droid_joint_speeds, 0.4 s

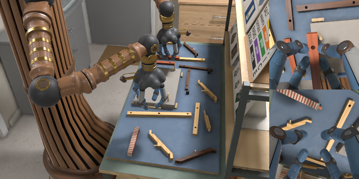R joints 72 66 -95 121 66 -98 -22, 550 -331 194, 0 0 -100, 34 94 0, 48, tips 0 -34 179, 34 0 179, 0 34 179, -34 0 179. L joints 53 65 -103 119 57 -88 -161, 572 162 129, 9 -3 -100, 65 -76 8, 26, tips 0 23 179, 26 -3 179, 2 -23 178, -27 1 178. Torso joints 505. Base. Camera 759 -1334 1052, -21 76 -61, 97 22 -5

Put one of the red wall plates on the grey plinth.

[0.00, 0.00, 0.00, 0.01, 0.00, 0.00, 0.00, 0.75, 0.000, 0.000, 0.000, 0.000, 0.000, 0.000, 0.000, 0.000, 0.000, 0.000, 0.000, 0.000, -0.09, 0.02, 0.01, -0.08, 0.00, -0.05, 0.01, 0.94, 0.000, 0.000, 0.000, 0.000, 0.000, 0.000, 0.000, 0.000, 0.000, 0.000, 0.000, 0.000, 0.000, 0.000, 0.000, 0.000]
